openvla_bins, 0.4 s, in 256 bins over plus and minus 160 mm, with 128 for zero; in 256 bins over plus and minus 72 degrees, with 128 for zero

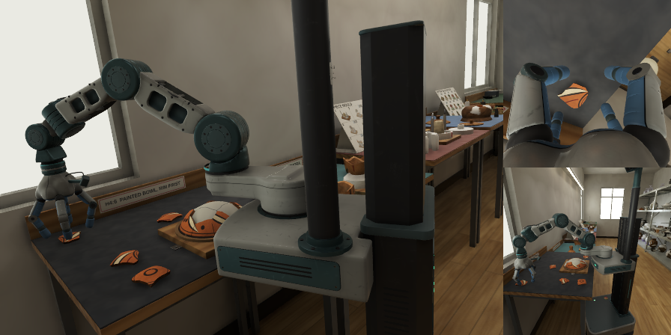R -516 168 961, 11 97 22, -88 19 -43, 87, tips 0 -53 158, 53 0 157, 0 53 157, -87 0 158. Base. Camera 371, -11 -97 -22

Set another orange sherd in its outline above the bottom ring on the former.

125 126 132 130 129 128 148 128 126 128 130 128 128 128 130 128 139 128 128 128 128 128
